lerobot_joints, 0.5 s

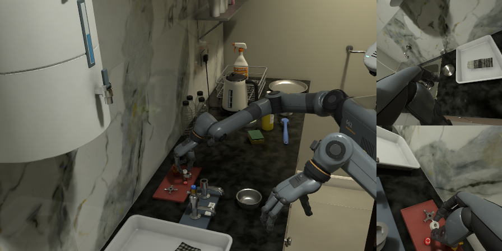R joints 44 66 -46 92 55 -55 37, 686 -340 967, 1 0 -100, 100 1 1, 5, tips 17 32 124, 25 62 125, 6 44 66, -13 41 59. L joints 33 74 0 126 72 -97 43, 524 306 1208, 0 0 -100, -100 0 0, 96, tips 17 13 122, 29 -106 123, 6 -107 125, -18 -107 121. Torso joints 683. Base. Camera 891 1051 1895, -15 -88 -46, -98 19 -5
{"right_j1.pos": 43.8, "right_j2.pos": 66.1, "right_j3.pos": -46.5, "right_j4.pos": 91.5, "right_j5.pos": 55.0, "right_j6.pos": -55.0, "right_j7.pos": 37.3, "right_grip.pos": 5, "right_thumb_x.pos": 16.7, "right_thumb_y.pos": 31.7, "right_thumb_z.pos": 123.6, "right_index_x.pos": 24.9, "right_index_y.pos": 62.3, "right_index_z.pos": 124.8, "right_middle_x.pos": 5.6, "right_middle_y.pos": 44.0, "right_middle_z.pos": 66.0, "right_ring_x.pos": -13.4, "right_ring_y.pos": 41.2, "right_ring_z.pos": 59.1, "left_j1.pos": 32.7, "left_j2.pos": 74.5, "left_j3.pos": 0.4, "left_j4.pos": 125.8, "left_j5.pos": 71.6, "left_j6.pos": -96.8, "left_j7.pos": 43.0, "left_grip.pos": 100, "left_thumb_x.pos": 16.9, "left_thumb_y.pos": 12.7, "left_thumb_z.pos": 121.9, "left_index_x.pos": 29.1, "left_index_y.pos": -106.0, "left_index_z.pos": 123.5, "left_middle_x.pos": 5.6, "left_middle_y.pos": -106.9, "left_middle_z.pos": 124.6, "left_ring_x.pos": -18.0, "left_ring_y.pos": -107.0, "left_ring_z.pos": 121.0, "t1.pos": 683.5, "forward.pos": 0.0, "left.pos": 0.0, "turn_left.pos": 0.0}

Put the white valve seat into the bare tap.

{"right_j1.pos": 42.9, "right_j2.pos": 71.2, "right_j3.pos": -45.3, "right_j4.pos": 110.7, "right_j5.pos": 51.5, "right_j6.pos": -64.0, "right_j7.pos": 51.2, "right_grip.pos": 0, "right_thumb_x.pos": 18.0, "right_thumb_y.pos": 37.1, "right_thumb_z.pos": 122.5, "right_index_x.pos": 24.0, "right_index_y.pos": 56.2, "right_index_z.pos": 122.7, "right_middle_x.pos": 5.6, "right_middle_y.pos": 44.0, "right_middle_z.pos": 66.8, "right_ring_x.pos": -13.2, "right_ring_y.pos": 40.8, "right_ring_z.pos": 59.2, "left_j1.pos": 32.9, "left_j2.pos": 74.5, "left_j3.pos": 0.2, "left_j4.pos": 125.7, "left_j5.pos": 71.6, "left_j6.pos": -96.9, "left_j7.pos": 43.0, "left_grip.pos": 100, "left_thumb_x.pos": 16.9, "left_thumb_y.pos": 12.7, "left_thumb_z.pos": 121.9, "left_index_x.pos": 29.1, "left_index_y.pos": -106.0, "left_index_z.pos": 123.5, "left_middle_x.pos": 5.6, "left_middle_y.pos": -106.9, "left_middle_z.pos": 124.6, "left_ring_x.pos": -18.0, "left_ring_y.pos": -107.0, "left_ring_z.pos": 121.0, "t1.pos": 682.8, "forward.pos": 0.0, "left.pos": 0.0, "turn_left.pos": 0.0}
